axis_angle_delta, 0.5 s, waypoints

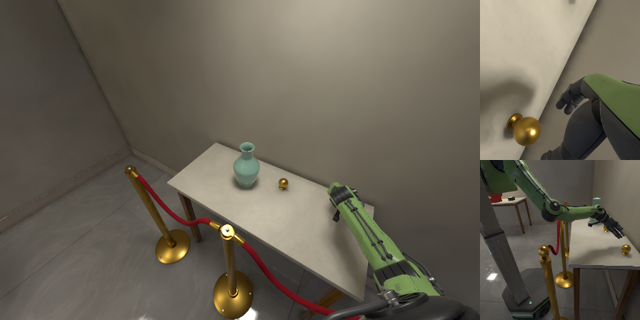R 474 -621 869, -10 -83 -55, 95 9 -31, 68, tips 15 5 124, 24 88 125, 6 88 125, -10 40 66. Base. Camera 130 -25 1547, 71 -21 -67, -28 -96 0

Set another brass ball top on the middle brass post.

position: -0.4 -3.7 -4.4; rotation: 0.54 -0.80 -0.27 1.8; thumb: 0.0 -0.1 0.0; index: 0.0 0.0 0.0; middle: 0.0 0.0 0.0; ring: 0.0 0.0 0.0
